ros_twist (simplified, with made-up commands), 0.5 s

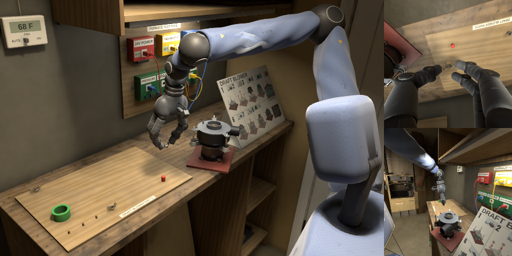R 663 -112 150, 17 1 -99, 27 96 6, 25, tips 0 -25 176, 15 25 178, -15 19 176. Base. Camera -30 583 654, 58 -70 -42, -76 -65 4

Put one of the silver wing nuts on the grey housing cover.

twist: {linear: {x: 0.031, y: -0.238, z: 0.068}, angular: {x: 0.01, y: 0.00, z: 0.02}}
gripper: {position: 0.010}
thumb: {thumb_x: 0.000, thumb_y: 0.000, thumb_z: 0.000}
index: {index_x: 0.000, index_y: 0.000, index_z: 0.001}
middle: {middle_x: 0.000, middle_y: 0.000, middle_z: 0.000}
cmd_vel: {linear: {x: 0.000, y: 0.000}, angular: {z: 0.000}}
